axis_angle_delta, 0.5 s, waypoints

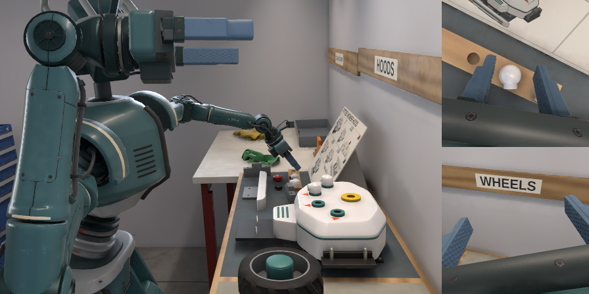R 374 -398 545, 97 22 -7, 23 -94 25, 110. L 478 637 76, 55 14 -82, 25 -97 0, 46. Base. Camera 424 -925 550, -14 96 -24, 99 13 -7

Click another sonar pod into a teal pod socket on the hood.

right position: 0.0 0.0 0.0
left position: -0.4 0.0 -4.0; rotation: 0.11 -0.03 0.99 0.5
base: 0.0 0.0 0.0
